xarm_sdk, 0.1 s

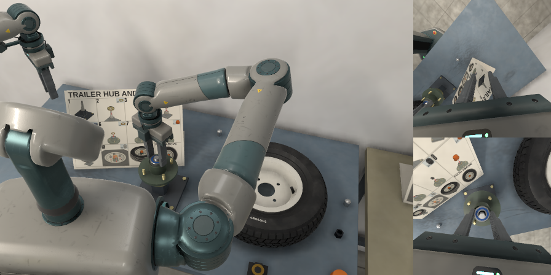R 496 -49 181, 0 -1 -100, -58 -82 0, 46. L 637 317 322, -1 0 -100, 74 67 -1, 37. Base. Camera -266 -266 1086, 69 5 -72, 8 -100 1
right.set_servo_cartesian([496.4, -49.5, 181.2, 179.8, -0.3, -35.1])
right.set_gripper_position(304)
left.set_servo_cartesian([637.0, 316.9, 322.4, -179.6, -0.3, 132.3])
left.set_gripper_position(244)
base.move(0.0, 0.0, 0.0)

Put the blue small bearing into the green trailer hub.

right.set_servo_cartesian([495.7, -47.9, 180.4, 180.2, -0.3, -35.1])
right.set_gripper_position(398)
left.set_servo_cartesian([637.2, 317.2, 322.4, -179.6, -0.2, 132.3])
base.move(0.0, 0.1, 0.0)
